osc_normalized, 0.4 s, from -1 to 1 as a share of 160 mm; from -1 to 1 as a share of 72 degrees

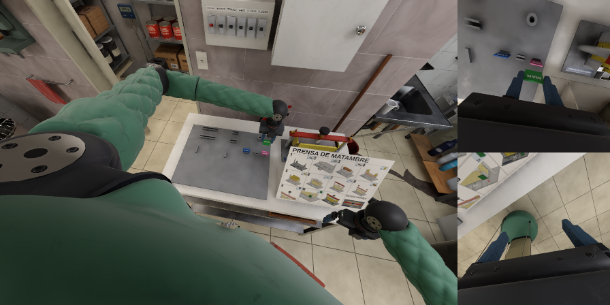R 411 -305 162, 0 0 -100, 0 -100 0, 110. L 673 103 158, 0 0 -100, 31 -95 0, 39. Base. Head 29 57. Camera 122 32 856, 47 26 -84, 48 -88 0

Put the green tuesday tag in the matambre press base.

[0.003, -0.005, -0.003, 0.000, 0.000, 0.000, -1.00, 0.206, -0.484, 0.226, 0.002, 0.002, 0.007, 0.48, 0.000, 0.000, 0.000, 0.000, 0.000]
